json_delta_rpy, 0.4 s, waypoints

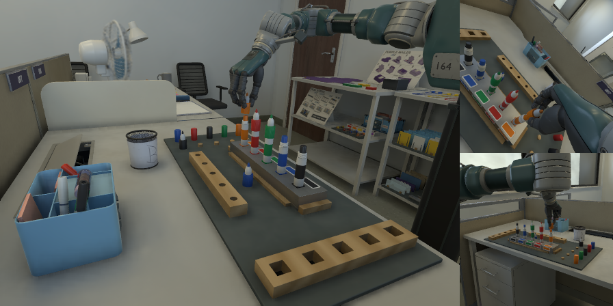R 499 -266 164, 1 0 -100, 96 29 1, 15, tips 15 34 125, 22 65 125, 3 64 123, -10 40 66, -21 39 59. Base. Camera 840 393 304, -38 -85 -36, -92 40 3

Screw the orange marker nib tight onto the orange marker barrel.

{"arm": {"position": {"x": 0.3, "y": -0.2, "z": -2.3}, "rotation": {"roll": 1.0, "pitch": 1.3, "yaw": -0.1}, "grip": 0.01, "thumb": {"thumb_x": -0.4, "thumb_y": 15.1, "thumb_z": -4.8}, "index": {"index_x": -0.6, "index_y": -5.7, "index_z": -1.5}, "middle": {"middle_x": 0.7, "middle_y": -6.9, "middle_z": -3.0}, "ring": {"ring_x": -0.1, "ring_y": 0.1, "ring_z": -0.6}, "little": {"little_x": 0.2, "little_y": 0.4, "little_z": -0.1}}, "base": {"forward": -0.1, "left": -0.2, "turn_left": 0.0}}
